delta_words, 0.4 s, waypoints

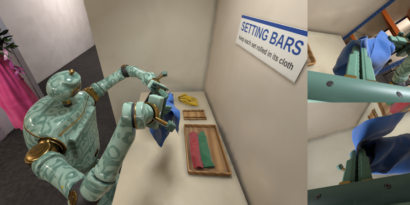R 36 370 483, 50 47 73, -23 88 -41, 2. L 46 422 651, 47 9 -88, -67 -62 -42, 2. Base. Camera 786, -3 57 82, 100 5 0

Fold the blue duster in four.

R left 1 down 17 away 2 tipnear 1 tipright 2 close 2 L right 2 up 25 away 7 tipnear 1 ccw 10 tipleft 14 open 1 B500500500
